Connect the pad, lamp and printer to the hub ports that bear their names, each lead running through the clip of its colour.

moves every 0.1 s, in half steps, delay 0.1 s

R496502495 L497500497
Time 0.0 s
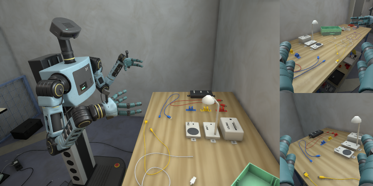C526 R477584410584506553553511416112t519434631i519566631m481566631r481434631e378635400 L475581544544505410410498456112t519566631i519434631m481434631r481566631e398629570

R499500496 L499496496
R499486496e509482501 L499482496e504480505
R499466496e509464501 L499464496e504460505
R497448497e509448501 L497446497e506444504
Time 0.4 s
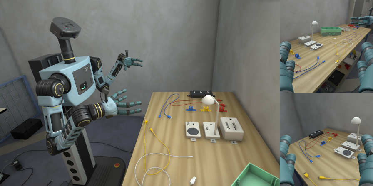C526 R477583410584506554553511416112t519434631i519566631m481566631r481434631e379634400 L475580543544506410410498456112t519566631i519434631m481434631r481566631e398629570

R497438497e513442495 L497436497e508440510
R497440497e513444495 L497436497e510440509
R499446496e510446499 L499442496e507442508
R499456496e504448505 L499452496e501446502
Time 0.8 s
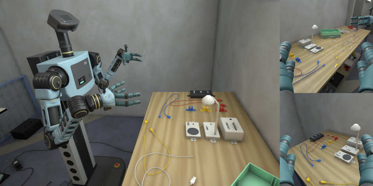C526 R476572410584506554553511416112t519434631i519566631m481566631r481434631e379625399 L475569544544506410410498456112t519566631i519434631m481434631r481566631e399620571

R499470496e499456509 L499468496e497454497
hold
hold
hold
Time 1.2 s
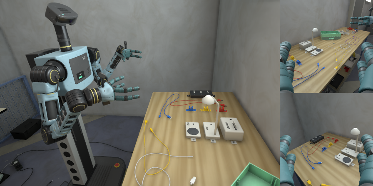C526 R477567410584506553553511416112t519434631i519566631m481566631r481434631e378617400 L475564544544505410410498456112t519566631i519434631m481434631r481566631e398612570

R499504496
hold
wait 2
B500502496
B500507488
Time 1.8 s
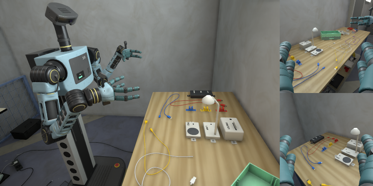C526 R477567410584506554553511416112t519434631i519566631m481566631r481434631e378617400 L475564544544506410410498456112t519566631i519434631m481434631r481566631e398612570

B501513478
B501518468
B502522460
B502527451
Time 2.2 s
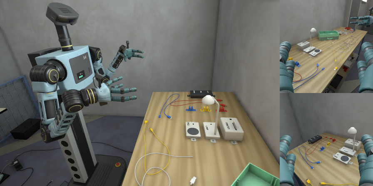C526 R474567409587506549548511413112t519434631i519566631m481566631r481434631e375617404 L479564542539506408408498461112t519566631i519434631m481434631r481566631e404612573

B503531444
B503535436
B504538431
R489496513499500498500 B504541426
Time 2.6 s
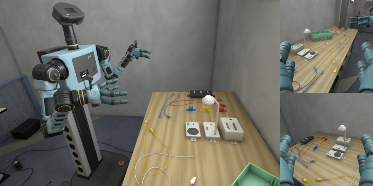C526 R466568404594506535534512407112t519434631i519566631m481566631r481434631e366617417 L492564535524506403403498476112t519566631i519434631m481434631r481566631e421612579

B504544422
B504546418
B505548415
R518502499 B506549414
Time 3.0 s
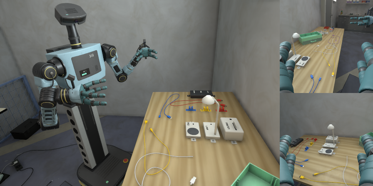C526 R450567404599505516515511402112t519434631i519566631m481566631r481434631e358617437 L501563527505506400400499495112t519566631i519434631m481434631r481566631e448612583

B506549413
B506549414
B506547416
B505545418
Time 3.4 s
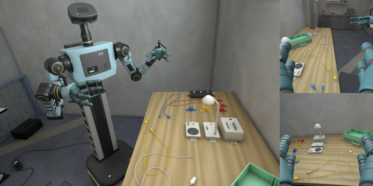C526 R437567407599506488488511401112t519434631i519566631m481566631r481434631e355617460 L520564511477506403403498523112t519566631i519434631m481434631r481566631e478612580

B504543422
B504541426
B504539432
B504535438
